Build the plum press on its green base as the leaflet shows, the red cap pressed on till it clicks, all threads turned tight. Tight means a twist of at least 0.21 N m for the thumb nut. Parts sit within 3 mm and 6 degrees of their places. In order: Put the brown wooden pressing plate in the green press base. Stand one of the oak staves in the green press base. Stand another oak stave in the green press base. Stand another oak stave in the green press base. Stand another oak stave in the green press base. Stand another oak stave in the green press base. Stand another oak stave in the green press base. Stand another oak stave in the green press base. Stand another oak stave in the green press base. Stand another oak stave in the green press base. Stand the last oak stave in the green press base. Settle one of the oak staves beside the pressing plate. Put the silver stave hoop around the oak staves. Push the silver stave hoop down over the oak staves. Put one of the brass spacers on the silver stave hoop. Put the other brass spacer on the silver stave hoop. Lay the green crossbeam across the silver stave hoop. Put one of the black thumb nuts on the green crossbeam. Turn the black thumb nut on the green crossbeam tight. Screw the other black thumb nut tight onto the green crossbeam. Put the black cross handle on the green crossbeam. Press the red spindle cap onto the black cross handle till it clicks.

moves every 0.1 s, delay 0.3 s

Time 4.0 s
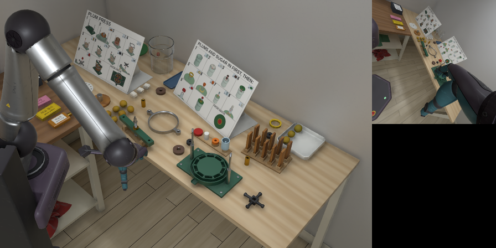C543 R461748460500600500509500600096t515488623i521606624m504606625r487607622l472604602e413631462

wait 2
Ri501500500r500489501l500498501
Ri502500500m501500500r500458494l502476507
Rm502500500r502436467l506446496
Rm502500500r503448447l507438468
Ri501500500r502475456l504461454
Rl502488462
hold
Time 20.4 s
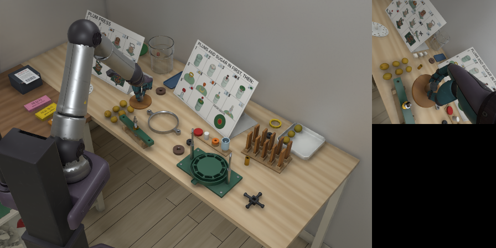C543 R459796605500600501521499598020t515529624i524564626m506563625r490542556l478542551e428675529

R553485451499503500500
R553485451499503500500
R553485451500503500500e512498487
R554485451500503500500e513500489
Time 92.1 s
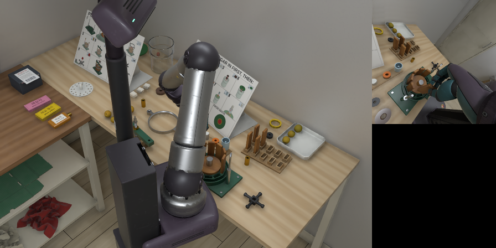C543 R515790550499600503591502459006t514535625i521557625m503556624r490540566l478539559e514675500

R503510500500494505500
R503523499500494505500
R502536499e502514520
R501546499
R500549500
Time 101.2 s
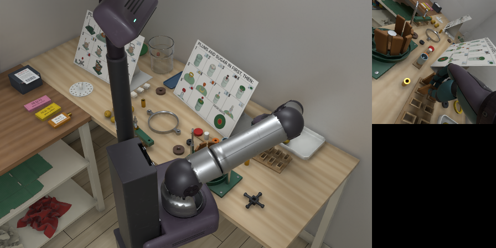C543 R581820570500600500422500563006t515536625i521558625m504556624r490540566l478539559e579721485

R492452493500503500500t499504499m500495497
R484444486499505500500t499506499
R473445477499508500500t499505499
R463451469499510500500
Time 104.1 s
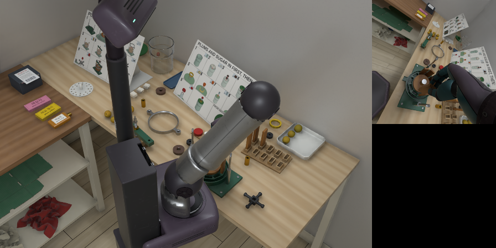C543 R536791532502600492441508580006t515536625i521558625m504556623r490540566l478539559e550674455

R499543499
R499534499
R499525498
R499521498
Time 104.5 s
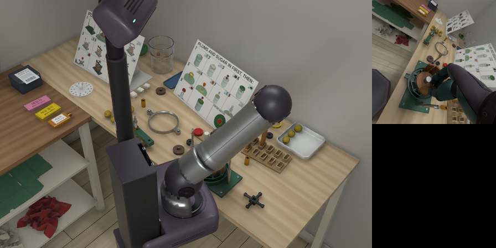C543 R536807532502600491440508580006t515536625i521558625m504556623r490540566l478539559e562684462

R499519499
R499517499
R500512499
hold
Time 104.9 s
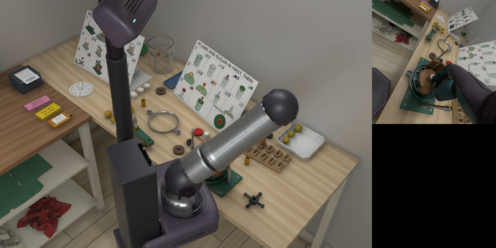C543 R536815532502600491440508580006t515536625i521558625m504556623r490540566l478539559e567690466

hold
hold
Rt499502499i500498499m500497499
R499498499t500501500i500499500m500499500
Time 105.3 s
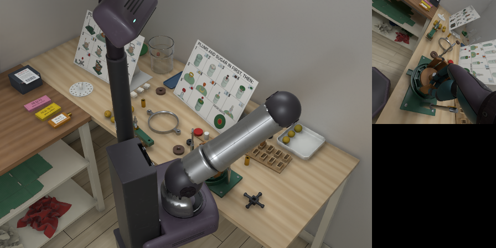C543 R536818532502600491440508580006t515536625i521558625m504555623r490540566l478539559e568692467

R499485499t500499500i500501500m500501500
R500468499t500498500i500504500m500504500e480476487
R501451500501499500500t500496499i499506500m499505500e469465478
R504442503501498500500t500493499i501507500m501509501e464462475
R513445512501497501500t500495499i502502500m502505501e471472481
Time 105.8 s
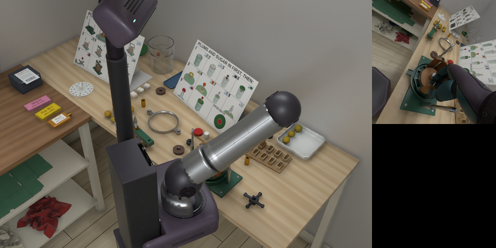C543 R536816532502600491440508580009t515534626i521559625m504556624r490540566l478539559e566689466

R525454522501495501500t500498499i503500500m502502501e484486492
R537474532501494501500m502500501e504504507
R544492539502494501500t500501500e520519518
R548506542502494501500
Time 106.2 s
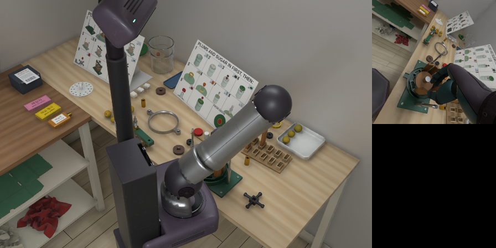C543 R538799534502600493439507579021t515528625i522564625m505564624r490540566l478539559e557680459

R550514543502494501500
R550516543502494500500
R549518543502493500500
R549518543502493500500
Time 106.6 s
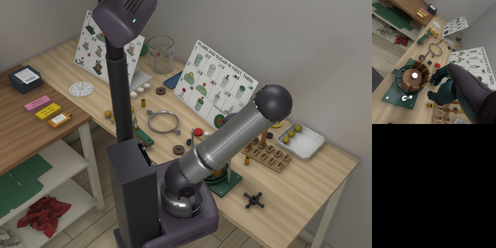C543 R551796546501600495433505574020t515529624i523564625m506564625r490540566l478539559e564687466

R549518543502494500500
R550518543502494500500
R550517543503494500500
R550517543503494500500
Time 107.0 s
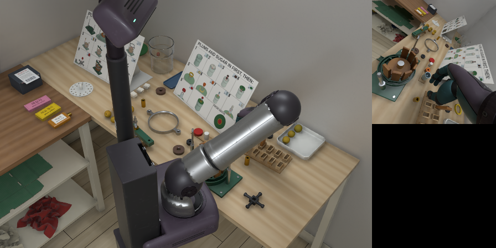C543 R565801559501600496429503570020t515529624i523564625m506564625r490540566l478539559e571697474

R547518541502494500500
R534520529
R519520516501497500500
R507514505
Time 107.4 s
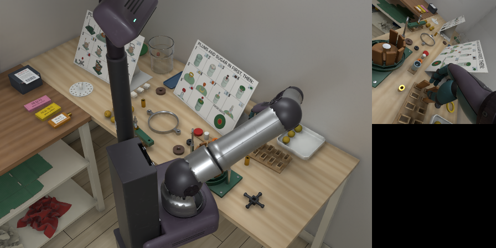C543 R583807575500600499424501564020t515529624i523564625m506564625r490540566l478539559e577718489

hold
hold
R500501499
R500500499
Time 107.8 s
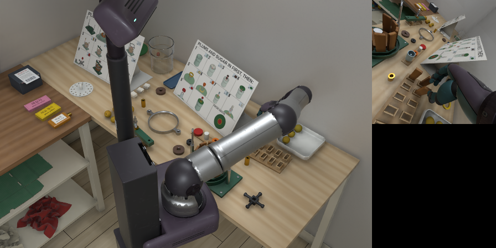C543 R589813581500600499421500562020t515529624i523564625m506564625r490540566l478539559e577727494

hold
R500501499
R499509499500501500500
R499518499500502499500
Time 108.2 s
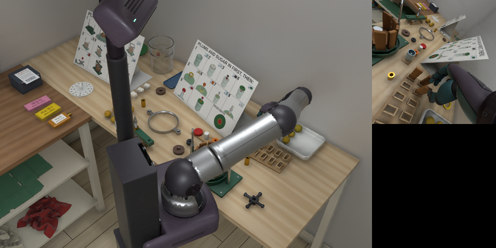C543 R590814581500600500421500562020t515529624i523564625m506564625r490540566l478539559e577727494

R499520498
R500517498
hold
R500505498501500500500
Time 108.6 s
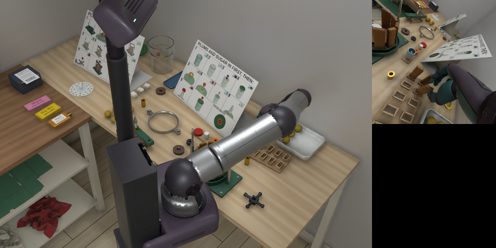C543 R589818581500600500422501563020t515529624i523564625m506564625r490540566l478539559e577729495

hold
hold
hold
Rt500504500i498498500m499497500
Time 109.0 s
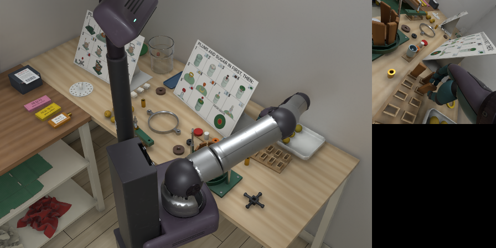C543 R590821581501600500422500563020t515529624i523564625m506564625r490540566l478539559e577731495

hold
Rt500504500i499498500m499496499
Rt501505500i500498500m499496499
Rt501505500i500498500m499496499
Ri500497500m499496499
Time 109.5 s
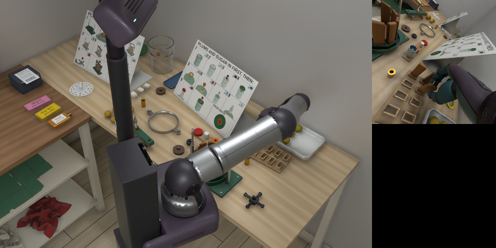C543 R590821581501600500422500563015t515532624i522562625m505561625r490540566l478539559e577731495

Rt500503500i500497500m499496499
Rt500505499i499496499m499496498
Rt500507498i499496499m500495498
Rt500508498i499495499
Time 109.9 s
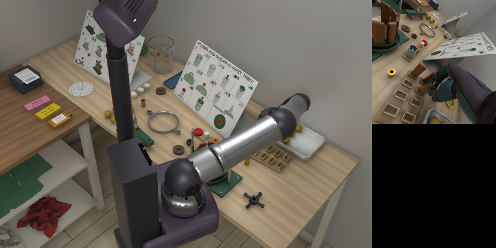C543 R590821581501600500422500563008t515536625i522559626m504558625r490540566l478539559e577731495

Rt500509498i499495499m501495498
Ri500495498
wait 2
R499485499
R499469499500499500500
R499450499500498500500
R496439497500495500500
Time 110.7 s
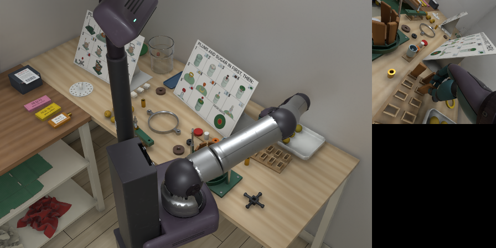C543 R590821581501600500422500563006t515536625i521558625m504557624r490540566l478539559e577730495

R487436493500492500500
R476440487499488500500
R462453480499485500500
R450467473499482500500
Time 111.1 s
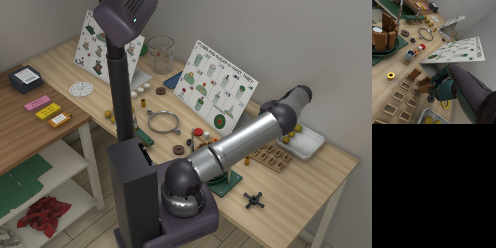C543 R589806581501600500421500561006t515536625i521558625m504557624r490540566l478539559e576721493

R442479469499481500500
R438487467499480500500
R437491466499480500500
R436494466499480500500
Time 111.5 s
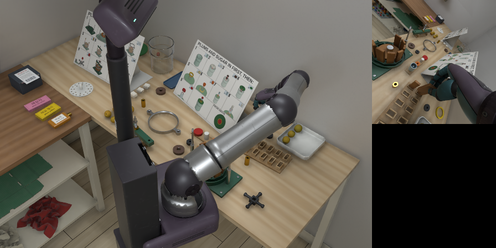C543 R578792575501600500412501547006t515536625i521558625m504557624r490540566l478539559e572708487

R436494466499480500500
R436494466498480500500
R436494466499480500500
R436495466499480500500
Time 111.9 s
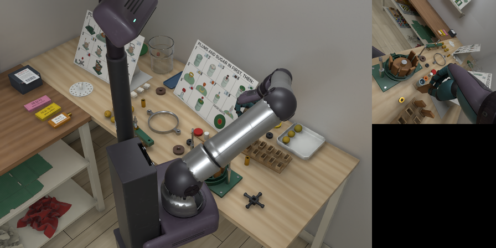C543 R558789565502600499404502527006t515536625i521558625m504557624r490540566l478539559e569699482

R436494466499480500500
R436494466499480499500
R436494466499480499500
R439496468499481500500
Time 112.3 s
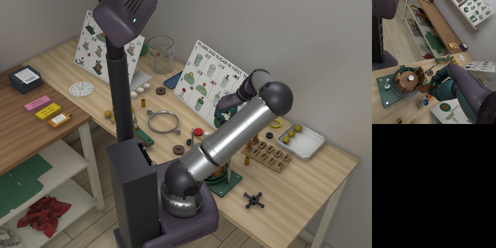C543 R538788554503600499400503505006t515536625i521558625m504557624r490540566l478539559e564692480

R456503475499487500500
R474510485
R490511493500497500500
hold
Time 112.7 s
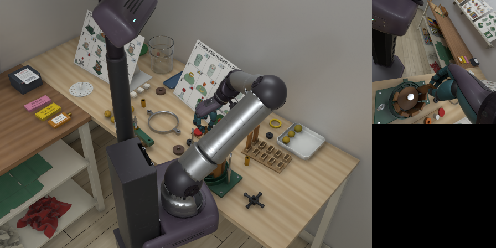C543 R519786544504600498401504484006t515536625i521558625m504557624r490540566l478539559e559687480

hold
hold
hold
R499501498502496498500
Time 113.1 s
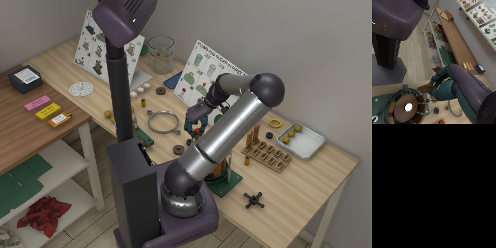C543 R515789542504600498402504480006t515536625i521558625m504557624r490540566l478539559e559688482

R499502497504493497500
R499506496504493497500
R499510497
R499523498
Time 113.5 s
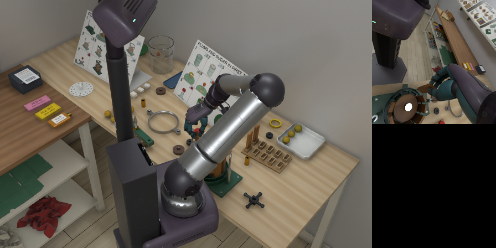C543 R515790542505600500403505477006t515536625i521558625m504557624r490540566l478539559e559688482

R500536499
R500546499
R499549498
R499543498
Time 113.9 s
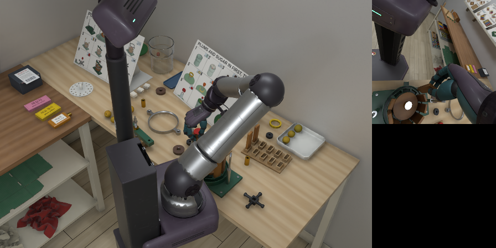C543 R515796542507600502404507474006t515536625i521558625m504557624r490540566l478539559e560690485

R499534498
R500525499
R500521498
R500519499
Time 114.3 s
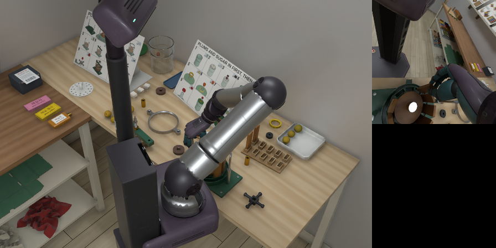C543 R515810542507600502404507474006t515536625i521558625m504557624r490540566l478539559e564698491

R499517498
R499512499
hold
hold
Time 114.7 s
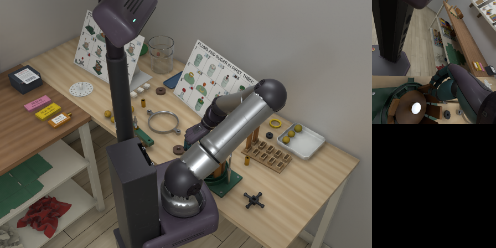C543 R515816542507600502404507474006t515536625i521558625m504557624r490540566l478539559e565702494

hold
Rt499502499i500497499m500497499
R500498499t500501500i500499500m500499500
R501484499500501499500t500499500i500501500m500501500
R505467498500502499500t500498500i500504500m500504500
R517455496500506500500t500496499i500506500m499506500e494469469
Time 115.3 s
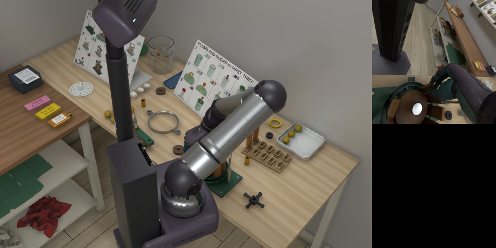C543 R515818542507600503404507474007t515535625i522557625m504556624r490540566l478539559e565703495

R532452493500510500500t500493499i501507501m501508501
R549460490500514500500t500495499i501503500m502504501
R560470488500516500500t500498500
R567479487500517500500i501499500
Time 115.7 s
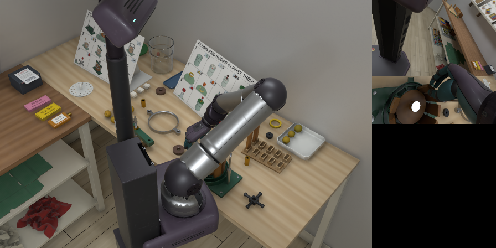C543 R517809541508600502403508477014t515532625i522562625m503561624r490540566l478539559e564695487

R570483487500517500500t500501500
R571485487500517500500m501500500
R571488486500517500500
R569496486500517500500
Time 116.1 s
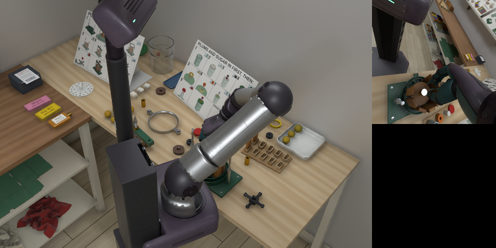C543 R536799538508600501401508494020t515529625i523564625m506564625r490540566l478539559e566691473

R563504487500516500500
R545507491
R525506494500506499500
hold
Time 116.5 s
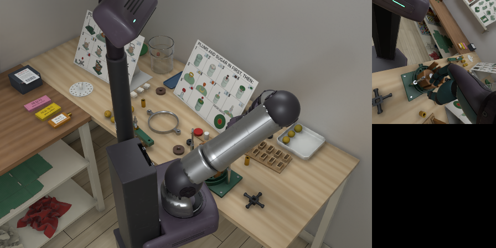C543 R558796535507600500401507512019t515529625i523563625m506563625r490540566l478539559e569692464

hold
hold
hold
B500501500
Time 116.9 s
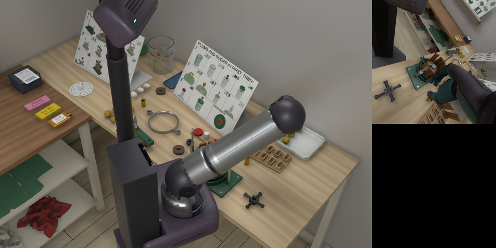C543 R567798533508600499402508519019t515529625i523563625m506563625r490540566l478539559e571694463

B498506500
B495517500
B491529500
R497499502 B488541500
B485550500
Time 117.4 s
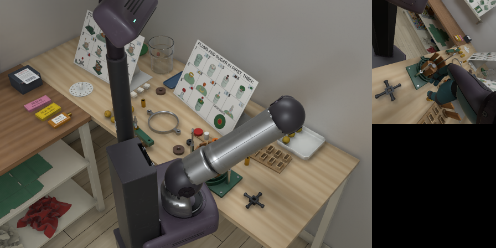C543 R566798534508600499402508520019t515529625i523563625m506563625r490540566l478539559e568694465

B483557500
B482560500
B482562499
B482562499
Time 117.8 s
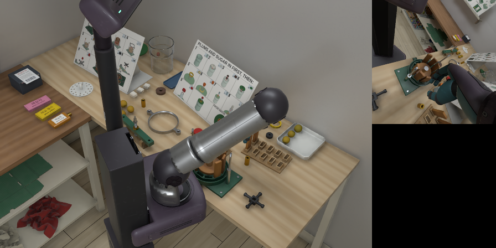C543 R553798548508600499402508520019t515529625i523563625m506563625r490540566l478539559e554693480

B483559500
B484553500
B487544500
B490535500
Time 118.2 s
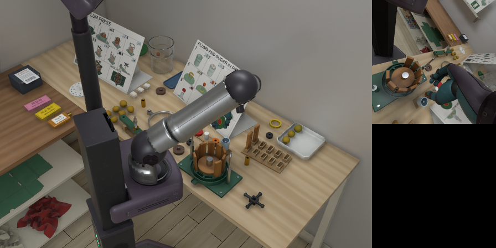C543 R534798569508600499402508520019t515529625i523563625m506563625r490540566l478539559e536694501

B493524500
B496512500
hold
hold
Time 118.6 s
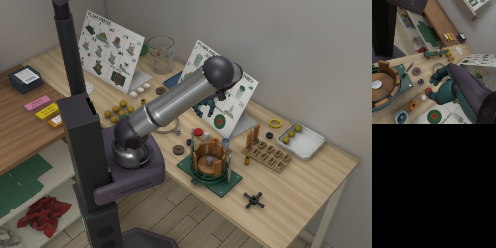C543 R522798583508600499402508520019t515529625i523563625m506563625r490540566l478539559e525694513

hold
hold
hold
hold
